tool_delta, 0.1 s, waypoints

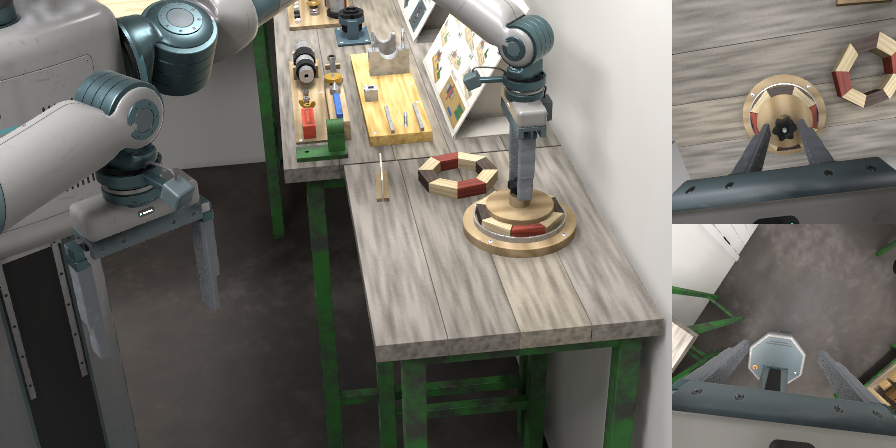R -244 680 957, 0 100 0, -81 0 -59, 128. L 262 871 1572, 0 100 0, -8 0 100, 51. Base. Camera 1760, -3 51 86, 100 6 0

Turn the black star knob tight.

R500500500500500500500 L500500500500500408500 B500500500
